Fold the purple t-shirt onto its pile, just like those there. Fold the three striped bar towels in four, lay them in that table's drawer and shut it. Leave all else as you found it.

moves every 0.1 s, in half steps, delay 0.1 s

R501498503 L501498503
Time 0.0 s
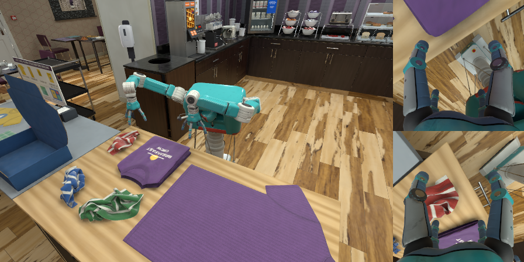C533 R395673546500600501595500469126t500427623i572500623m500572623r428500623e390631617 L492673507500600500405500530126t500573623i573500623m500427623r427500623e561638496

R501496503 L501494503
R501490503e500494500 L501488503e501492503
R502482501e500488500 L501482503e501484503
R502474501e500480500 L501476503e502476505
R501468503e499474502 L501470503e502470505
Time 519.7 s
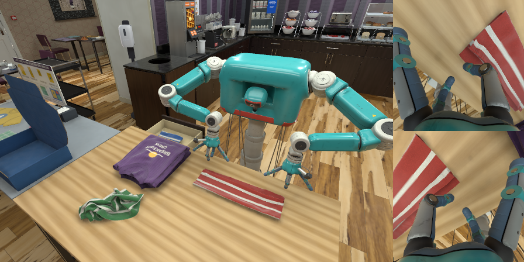C533 R514681457492599486542516589027t500480623i596500608m500520623r404500609e459614504 L598681408493599486456485412027t500520624i596500608m500480623r404500609e672612404

R503480501502498499500 L504482500503500498500
R503488501502498499500 L503488501
hold
hold
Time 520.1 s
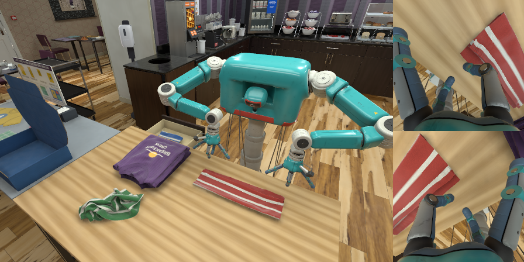C533 R515679457493599487541515590027t500480623i596500608m500520623r404500609e459612504 L599679408494599488456486411027t500520624i596500608m500480623r404500609e672610403

hold
Rt500508501i490500508m500508500r506500505
Ri487500509m500514503r513500510
Rt500510500i487500509m500514503r513500509
Rt500508499i486500508m500514502r513500508
Ri489500506m500515501r510500505
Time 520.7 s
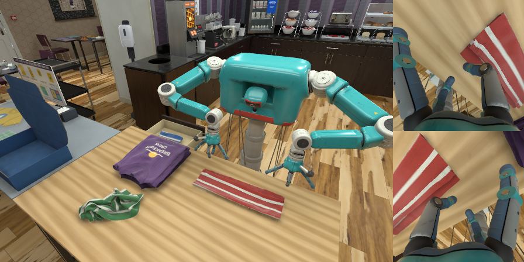C533 R515679457493599487541515590030t500489624i584500617m500533625r416500618e459612504 L599679408494599488456486411027t500520624i596500608m500480623r404500609e672610403

Ri491500505m500515501r510500505
Rm500515500
Rm500515499
Rm500515498
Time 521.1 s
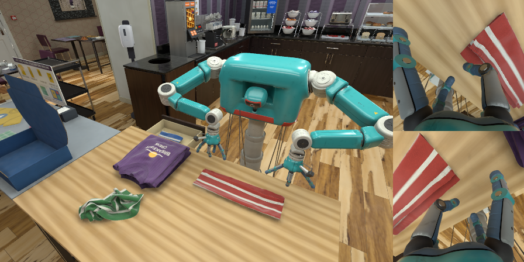C533 R515679457493599487541515590043t500493623i574500623m500550626r426500623e459612504 L599679408494599488456486411027t500520624i596500608m500480623r404500609e672611403

Rm500515497
Rm500515496
Rm500514495
Rm500514494 Lt500491500i496500503m500493500
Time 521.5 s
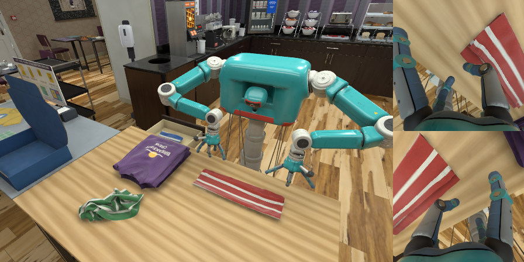C533 R515679457493599487541515590061t500493623i573500623m500568623r427500623e459612504 L599679408494599488456486411027t500520624i596500608m500480623r404500609e672611403

Rm500511495 Lt500491501i487500509m500490501r509500507
Rm500508497 Lt500490500i487500509m500486503r513500510
Rm500505498 Lt500493499i488500508m500486503r513500509
Rm500504498 Lt500495499i490500506m500486502r513500508
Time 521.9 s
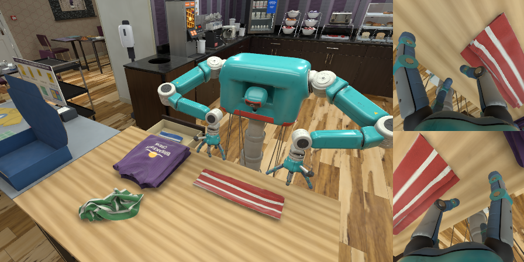C533 R515679457493599487541515590074t500493623i573500623m500581618r427500623e459612504 L599679408494599488456486411028t500510624i585500616m500469625r412500615e672611403

Rm500504498 Li490500506m500485501
Li492500504m500485500r508500504
Rm500503499 Lm500485499r506500502
Rm500503499 Lm500485498r505500502
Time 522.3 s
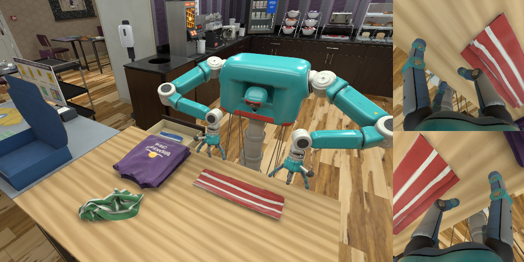C533 R515679457493599487541515590078t500494623i573500623m500585616r427500623e459612504 L599679408494599488456486411042t500507623i574500622m500452627r424500622e672611403

Lm500485498
Lm500485497
Lm500485496
Lm500486495
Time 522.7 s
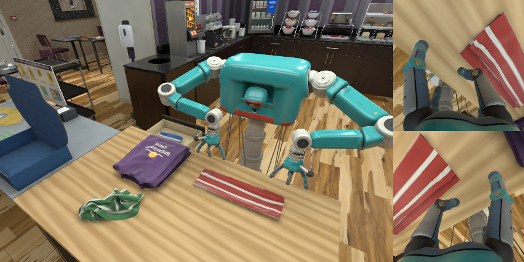C533 R515679457493599487541515590081t500493623i573500623m500588615r427500623e459612504 L599679408494599488456486411060t500507623i573500623m500434624r427500623e672611403

R500498500 L498498501m500486494
R502496487503502498500 L488498495503502498500m500488494
R504496475509502495500 L475498489507502496500m500491495
R503498461512504493500 L461498486511502496500m500493496
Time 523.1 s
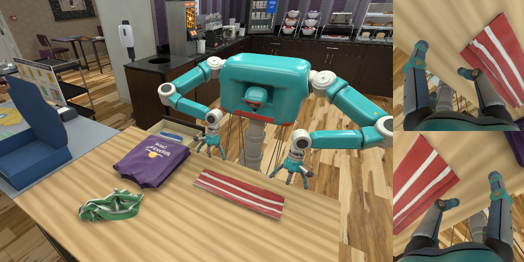C533 R515679456494599489542512590081t500493623i573500623m500588615r427500623e460612502 L597679407494599490455488412075t500507623i573500623m500418618r428500623e669611402

R503500454512504493500 L455498482513502495500
R505500453514504492500 L453500483514502492500
R505500453514504492500 L453500483514502492500
R503500454514506492500 L455500482512504493500
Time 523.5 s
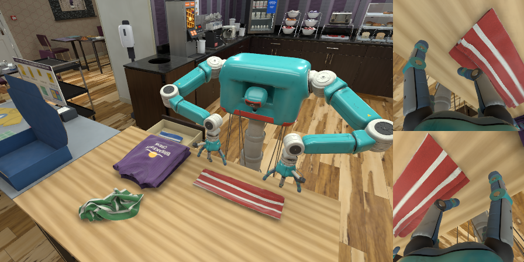C533 R515679446499600500545501589081t500493623i573500623m500588615r427500623e466613495 L587680404499600500453500412080t500507623i573500623m500413615r428500623e657613400

R502502457514504492500 L457502481512504493500
R501504455514504492500 L457504481514502492500
R502506452514502492500 L458506480514500492500
R502514452514500492500 L456514480512500493500
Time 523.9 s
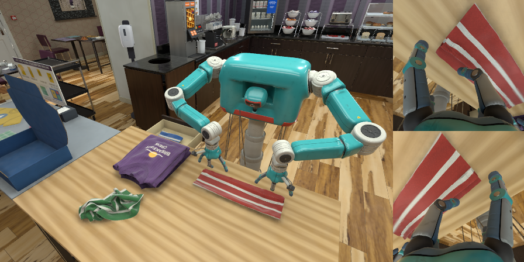C533 R516681436506599510548488587081t500493623i573500623m500588615r427500623e474614488 L578681400505599510452512413080t500507623i573500623m500413615r428500623e644615399

R503522454514500492500 L458522480512500493500
R500528461515500494500 L465528484515500494500
R499532470513500495500 L474530487513500495500
R500534484 L486534492507500496500
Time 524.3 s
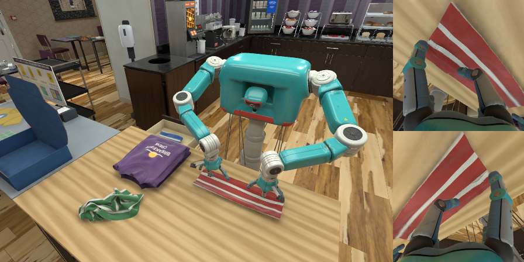C533 R516686426511597522546476585081t500493623i573500623m500588615r427500623e487617480 L569686396511597521453524415080t500507623i573500623m500413615r428500623e631618401

R498534497502502499500 L495532496
R498528501 L500528500
R500520500 L501520502
R500510500 L501512502
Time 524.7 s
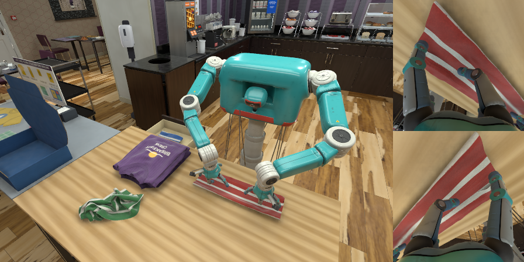C533 R516693425513596523547473584081t500493623i573500623m500588615r427500623e491620479 L568693395512597523453526416080t500507623i573500623m500413615r428500623e628621403

hold
hold
hold
R503500505 L504498502
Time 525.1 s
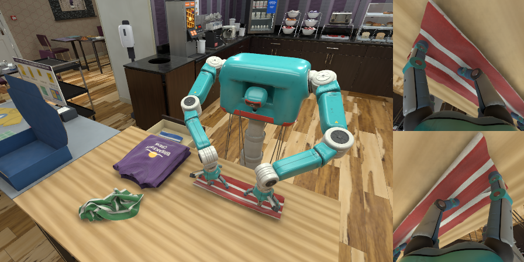C533 R516694425513596523547474584081t500493623i573500623m500588615r427500623e491620479 L568694395512597523453526415080t500507623i573500623m500413615r428500623e628622403

R505504509498500501500 L506502506
R507504512 L506502510499500498500
R509502516 L507500512
R508500518 L509500516
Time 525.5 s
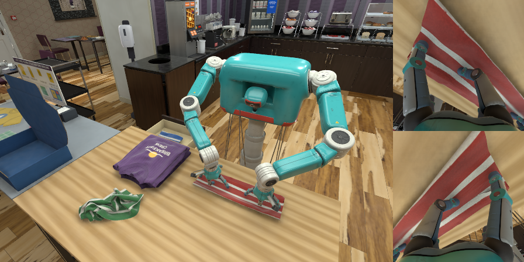C533 R517696427512597523547474585081t500493623i573500623m500588615r427500623e489621480 L569695396513597522453526415080t500507623i573500623m500413615r428500623e629622403

R508498518 L510500517
R510496517 L511498519
R510496517 L511496519
R508498518 L511496519
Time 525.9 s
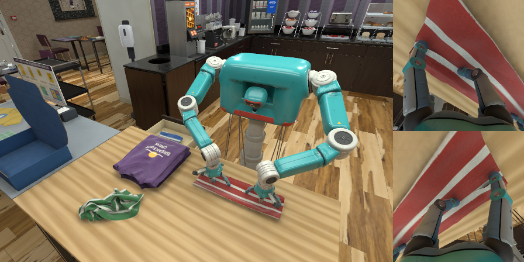C533 R519696430512597523547474585081t500493623i573500623m500588615r427500623e486621482 L571695400513597522453526415080t500507623i573500623m500413615r428500623e632623403

R508498518499500498500 L509496520
R510498517 L509498520
R510496517 L510498517
R510496517 L510498517
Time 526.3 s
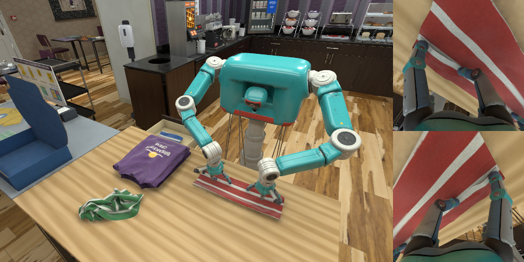C533 R521696434513597522547474585081t500493623i573500623m500588615r427500623e483622484 L573695404513597522453525415080t500507623i573500623m500413615r428500623e635623403

R510496517 L511496519
R510498517 L509496520
R510498517 L510496517
R509498516 L509498516
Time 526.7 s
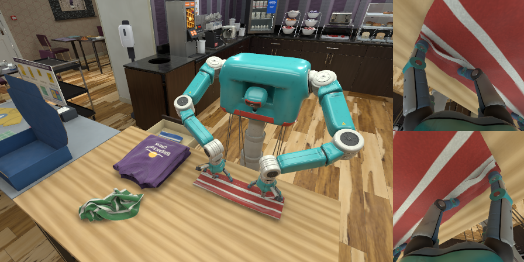C533 R523696438513597522547474585081t500493623i573500623m500588615r427500623e481623486 L575695408513597522453526415080t500507623i573500623m500413615r428500623e638623402

R506498515 L508498514
R505496513 L505498513
R505496509 L505498509
hold
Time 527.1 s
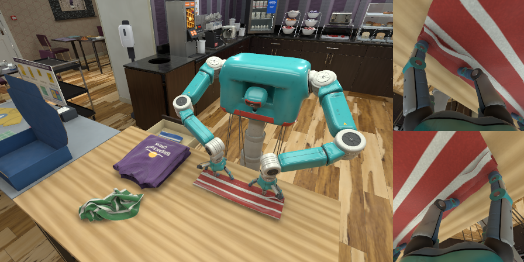C533 R524696440513597522547474585081t500493623i573500623m500588615r427500623e480623487 L577695410513597522453525415080t500507623i573500623m500413615r428500623e639624403

L502496503
hold
hold
R502486503t500491500i523500485m500481508r477500485 L503486501t500509500i523500486m500519508r476500485
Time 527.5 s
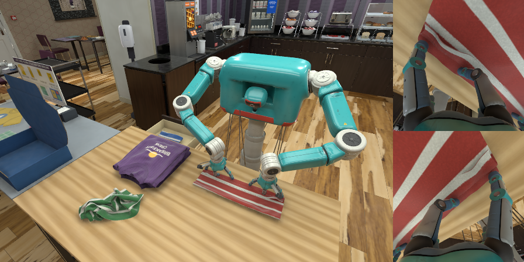C533 R524696440513597522547474585081t500493623i573500623m500588615r427500623e480623487 L577695410513597522453526415080t500507623i573500623m500413615r428500623e639624402

R500472504501500502500t500489500m500473508 L504474502t500511500m500527508
R499464505r481500487 L505466501m500524506
R495462508m500484502 L506464499i507500494m500517502
R486462508m500487500 L513464490502500499500m500514501
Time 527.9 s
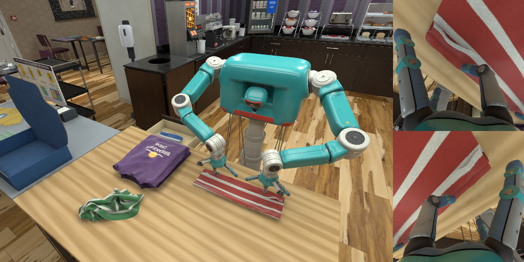C533 R524689441512597523547474585065t500483623i595500609m500561623r405500609e478620487 L578689410513597522453525415064t500517623i595500609m500440623r405500609e641621401

R476464507m500488500 L520466483m500513500
R470472508m500488500 L528472477m500512500
R464480510m500487500 L531478475m500512500
R462488511m500488500 L530488473m500512500
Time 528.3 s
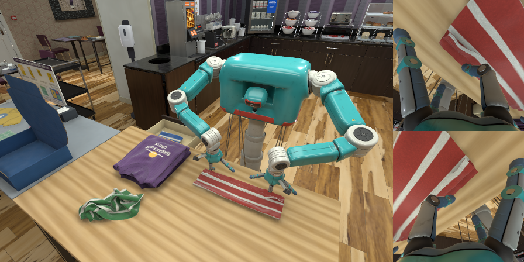C533 R517684443512597523547474585050t500483623i596500609m500547623r404500608e472616490 L583684405513596523454526415050t500517623i594500610m500454623r404500609e647616400

R462494511m500488500 L529496474m500512500
R464500510m500488500 L527500475m500512500
R467502508m500488500 L524500477m500512500
R474502506m500488500 L517500481m500512500
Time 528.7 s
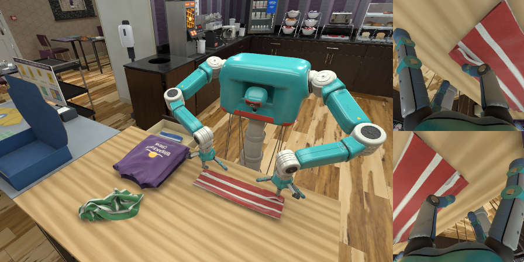C533 R510684444512597523547474584036t500483623i596500609m500532623r404500608e468615493 L589684399513596523454527415036t500517623i594500610m500468623r404500609e651615399

R480500505m500488500 L512500488m500512500
R489498504m500488500 L508500493t500499500m500505500
Rt500506497i499500501m500492497r501500501 Lt500493497i501500499m500509496r501500501
Rt500501500i501500500m500497500r499500500 Lt500500499i502500498m500504500r500500499
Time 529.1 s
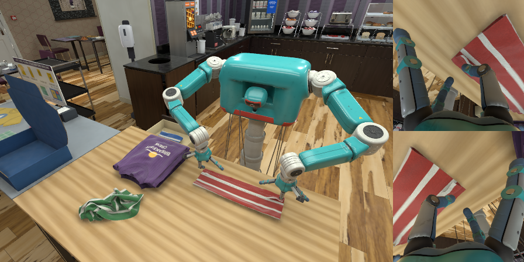C533 R507684445513597523547474584022t500484622i596500609m500519623r404500609e467615495 L590684397513596523454527416023t500515623i594500610m500479623r404500609e652615400

Rt500503499i500500501m500494498r500500501 Lt500497498i501500499m500507498r501500500
R502498499t500505498i498500502m500490496r502500502 Lt500495498m500509497
R502502496t500503498i498500502m500493497 L500500500t500497499i502500498m500506498r499500499
R502506492503500498500t500497501i500500499m500501501r501500500 L499506498503500501500t500504501i503500497m500499501r498500498
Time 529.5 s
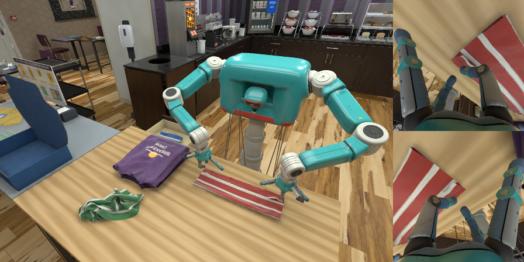C533 R507684445512597523547474584011t500488621i595500610m500513620r405500609e467615495 L590684397513596523454527415011t500511620i594500611m500487620r408500612e652615400

R505512488505500497500t500492503m500508504r499500499 L498512497506500499500t500509503m500493503r498500498
R505516485507498496500t500492502i503500497r498500498 L497514495507500496500m500493503
R503516489507498496500i502500498 L496516498507502496500r498500498
R502516492507500496500t500498500i502500498 L497516499505502497500
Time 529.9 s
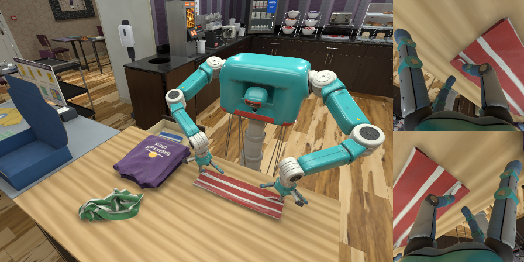C533 R507688442515595528545468583025t500480623i593500611m500519623r406500610e472617491 L590688396515595528454532417025t500519623i594500611m500481623r409500613e649617400

R501518495r497500497 L498518501503500498500
R501520497i502500498m500501500 L500518500
R502518499500500500500i502500498 L500516500
R500516500i504500496r498500498 L498514501500500500500
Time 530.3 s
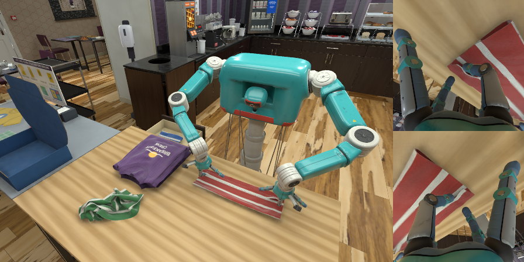C533 R507692440516594530545466583026t500480623i592500613m500520623r406500610e475620489 L589692396516594529454533418026t500520623i594500611m500481623r410500614e647619401

R500514500 L498512501
R502510499 L501508502
hold
R501498502
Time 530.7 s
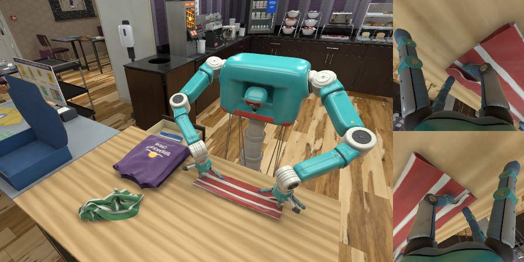C533 R508695440516594530545466583026t500480623i592500612m500520623r406500611e476621489 L589694396516594530454534418026t500520623i594500611m500480623r410500614e646621401

hold
hold
R502498503 L501498502
R503498505 L503498505
R504498507 L502498508
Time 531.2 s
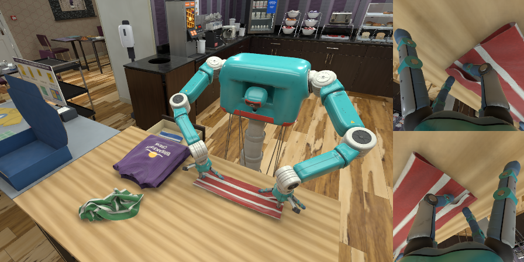C533 R508695440516594530545466583026t500480623i592500612m500520623r406500611e476621489 L589694396516594530454534418026t500520623i594500611m500480623r410500614e646621401

R505498509 L502498508502500499500
R505498509 L504498507
R505496509 L504498507
R505496509502500499500 L504496507
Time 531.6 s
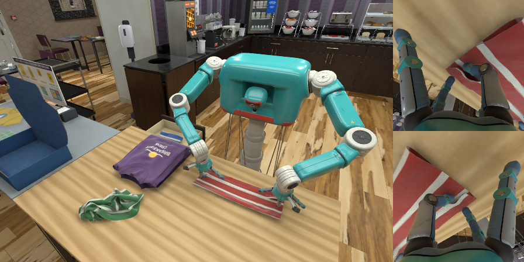C533 R508695442516594530545466583026t500480623i592500612m500520623r406500611e475621490 L590695397517594530454535418026t500520623i594500611m500480623r410500614e647621401

R504498507 L504496507
R503498505
L502498503
hold
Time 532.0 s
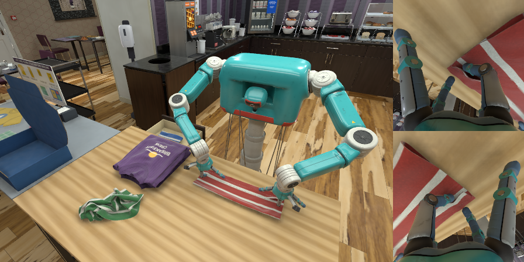C533 R509695443517594530545465582026t500480623i592500612m500520623r406500611e475621490 L590695398517594530454535418026t500520623i594500611m500480623r410500614e647621401

hold
hold
R502496503 L502496503
R503494505 L503496505498498501500
R504494507498502501500 L504496507
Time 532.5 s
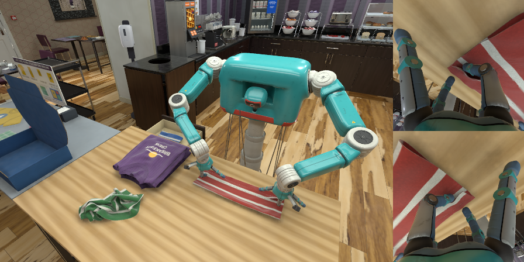C533 R509695443517594530545465582026t500480623i592500612m500520623r406500611e474621491 L591694399516594530455534418026t500520623i594500611m500480623r410500614e648621401

R504496507 L504496507
R502498508500500500500 L503496505
R505498509
R504498507 L502498503
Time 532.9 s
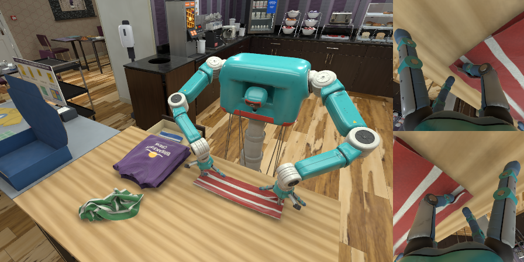C533 R510695445516594530546466582026t500480623i592500612m500520623r406500611e473621492 L591694400516594530455534417026t500520623i594500611m500480623r410500614e649621401

R503498505
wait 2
R501496502
L501496502
Rt500504500m500495500 Lt500495500m500504500r494500495
Lm500505500
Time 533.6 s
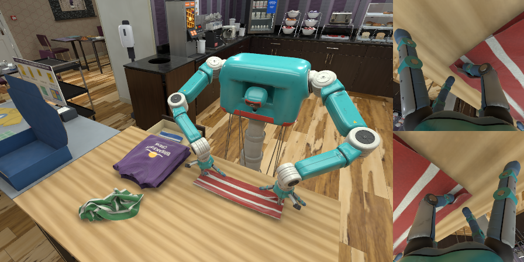C533 R510695445516594530546466582026t500480623i592500612m500520623r406500611e473621492 L591694400516594530455534417026t500520623i594500611m500480623r410500614e649621401

Rt500504500m500494500 L500496500t500494500m500506500
Rt500504500m500494499 Lt500495500m500506500r497500497
Rt500504500m500494499 Lt500495500m500506500
Rt500504500m500495500 Lt500495500m500506500
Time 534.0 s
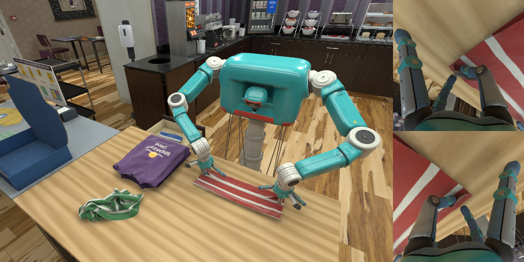C533 R510695445516594530546466582014t500485623i592500612m500513623r406500611e473621492 L591694400516594530455534417012t500512623i594500611m500487624r405500610e649620401

Rt500505500m500495500 Lt500495500m500506500
Rt500505500m500495500 Lt500495500m500506500
Rt500505500m500495500 Lt500494500m500507500
Rt500505500m500495500 Lt500494499m500508501
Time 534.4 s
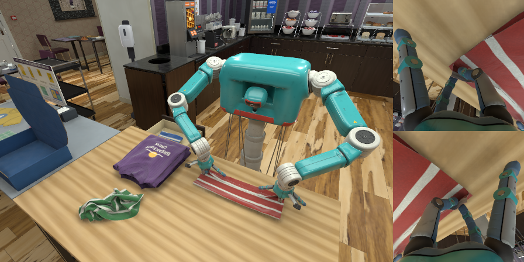C533 R510695445516594530546466582003t500491623i592500612m500507623r406500611e473621492 L591694400516594530455534417001t500507624i594500611m500493624r407500611e649620401

Rt500505500m500494502 Lt500493499m500509500
Rt500505500m500493501 Lt500493496i502500498m500513495
Rt500506499m500492499 Lt500483489i500500499m500529483r499500499
Rt500507499 L501498502499500498500t500474481i498500502m500541470r502500501
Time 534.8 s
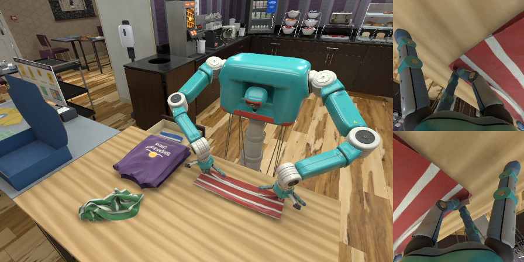C533 R510695445516594530546466582000t500494625i592500612m500505627r406500611e473621492 L591694400516594530455534417000t500506625i593500611m500494628r407500611e649620401

Rt500512493i503500497m500480490r499500499 Lt500472479i496500503m500544465r504500503
Rt500522485i501500500m500465477r501500501 Li496500503m500544464r504500503
Rt500528478i498500502m500456464r504500503 Li496500503r503500502
R500496500t500527479i496500503r505500504 L500498500i495500503
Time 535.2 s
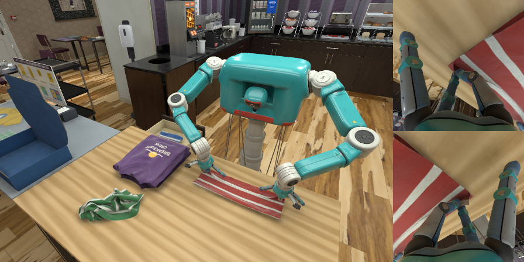C533 R510695445516594530546466582000t500496625i592500612m500503627r407500612e473621492 L591694400517594530455534417000t500502623i589500615m500494628r414500617e649620401

Ri495500504r506500504
R500496500i495500504r506500504 L500496500i497500502r499500499
R500496500i496500503r505500503 L500496500i495500503
R500494500r506500503 L499496498
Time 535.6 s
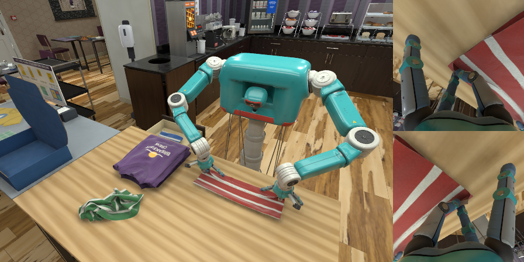C533 R510695445516594530546466582000t500496625i587500616m500503627r414500617e473621492 L591694400517594530455534417000t500502623i584500618m500494628r418500619e648620401

R500494500r506500503 Li497500502r497500498
Rr506500503 L500494500i498500501
R500496500r506500503 L500494500i499500500
hold
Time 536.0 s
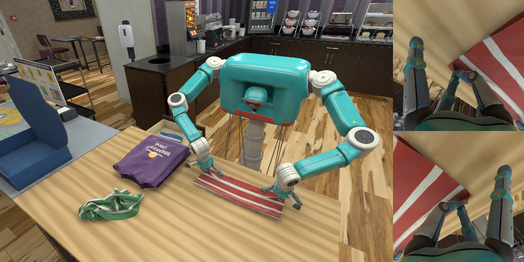C533 R510694445517594530546466582000t500496625i585500617m500503627r421500620e473621492 L591694399517594530455534417000t500502623i580500620m500494628r419500620e648620401

R500496500 L500496500i499500500
R500496500 L500496500i497500501
R500494500 L500496500
L500496500i497500501
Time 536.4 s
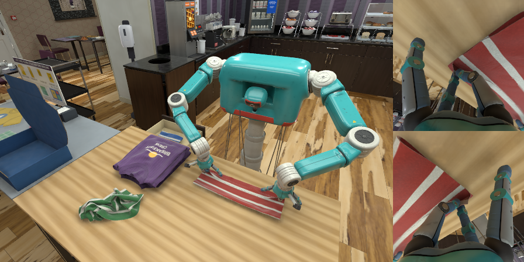C533 R510694444517594530545466582000t500496625i585500618m500503627r424500622e473621491 L590693399517594530455534417000t500502623i577500621m500494628r418500620e648620401

R500496500 L500496500
hold
hold
hold
R501488502493500504500 L501490502495502503500
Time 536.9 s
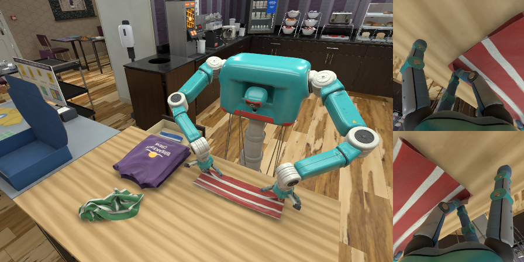C533 R510694444516594530546466582000t500496625i585500618m500503627r424500622e473621491 L590693399517594530455534417000t500502623i575500622m500494628r418500619e648620401

R501478502488498507500 L501480502490502506500
R499470503483500510500 L503470501484500509500
R500466500480500509500 L502466499481500511500
R498464497483500507500 L500466496483500510500
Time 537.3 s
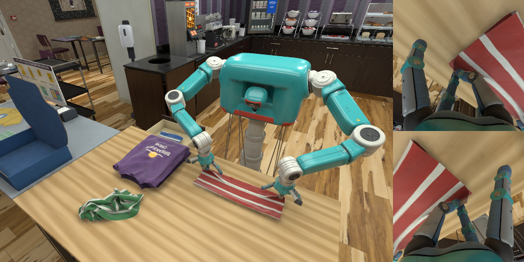C533 R510688444510598519547479586000t500496624i585500618m500503627r424500622e468617494 L590688398511598519453522415000t500502623i575500622m500494628r418500619e653616400

R495466491488500507500 L495466491488500507500
R493468488488500507500 L493468488490500506500t500476481
R491468484488500507500 L493470483490500506500
R490470483490500506500 L491470484490500506500
